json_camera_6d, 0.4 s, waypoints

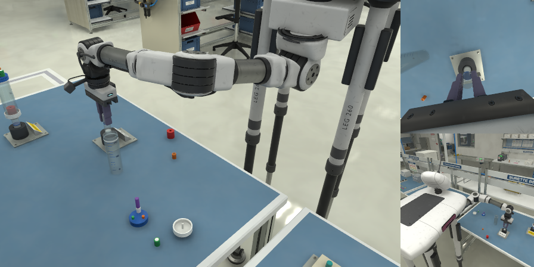R -300 -46 1040, 0 83 56, -70 -40 59, 20. Base. Camera 642, 1 -83 -56
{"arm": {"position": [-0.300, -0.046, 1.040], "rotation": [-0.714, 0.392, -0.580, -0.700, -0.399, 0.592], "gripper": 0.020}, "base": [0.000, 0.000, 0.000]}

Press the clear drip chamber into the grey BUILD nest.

{"arm": {"position": [-0.299, -0.025, 1.054], "rotation": [-0.714, 0.393, -0.580, -0.700, -0.399, 0.592], "gripper": 0.000}, "base": [0.000, 0.000, 0.000]}
